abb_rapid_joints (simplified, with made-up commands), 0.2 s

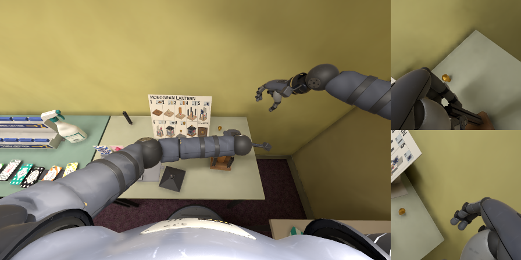R joints 85 63 -97 99 80 -43 9, 574 -280 292, 0 0 -100, 87 50 0, 55, tips 15 12 124, 24 82 126, 7 82 125, -10 40 66, -21 39 59. L joints 47 -8 -87 74 10 -81 82, 463 -165 109, 0 1 -100, -100 7 1, 3, tips 15 -33 124, 16 -57 125, 7 -45 63, -10 -43 56, -22 -42 51. Torso joints 786. Base. Camera 119 3 757, 55 2 -83, 4 -100 0
T_ROB_R: MoveAbsJ [85.3,63.4,-96.5,99.4,80.3,-43.0,9.4], v10, fine, tool0;
T_ROB_R: g_MoveTo 54.9;
T_ROB_R: Set_thumb [15.0,11.7,124.4];
T_ROB_R: Set_index [24.0,81.6,125.6];
T_ROB_R: Set_middle [6.6,81.6,125.0];
T_ROB_R: Set_ring [-9.7,40.0,66.1];
T_ROB_R: Set_little [-21.1,39.4,59.5];
T_ROB_L: MoveAbsJ [46.9,-8.2,-87.4,73.8,10.2,-80.6,82.1], v10, fine, tool0;
T_ROB_L: g_MoveTo 3.0;
T_ROB_L: Set_thumb [14.7,-32.9,123.7];
T_ROB_L: Set_index [16.0,-56.6,124.9];
T_ROB_L: Set_middle [6.5,-45.2,63.2];
T_ROB_L: Set_ring [-10.1,-42.9,56.0];
T_ROB_L: Set_little [-21.9,-42.1,51.1];
Set_torso [786.1];
Set_base [0.0,0.0,0.0];

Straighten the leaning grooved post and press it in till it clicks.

T_ROB_R: MoveAbsJ [85.2,63.1,-96.5,98.9,80.8,-43.1,8.9], v10, fine, tool0;
T_ROB_R: g_MoveTo 55.1;
T_ROB_R: Set_index [24.0,81.8,125.6];
T_ROB_R: Set_middle [6.6,81.1,124.9];
T_ROB_R: Set_ring [-9.8,40.0,66.2];
T_ROB_R: Set_little [-21.7,39.4,58.9];
T_ROB_L: MoveAbsJ [46.2,-8.3,-87.9,71.9,10.0,-79.3,82.2], v50, fine, tool0;
T_ROB_L: g_MoveTo 0.0;
T_ROB_L: Set_thumb [16.3,-46.6,119.6];
T_ROB_L: Set_index [18.0,-43.9,120.3];
T_ROB_L: Set_middle [6.5,-45.2,63.0];
T_ROB_L: Set_ring [-10.2,-43.2,55.7];
T_ROB_L: Set_little [-21.5,-42.1,51.2];
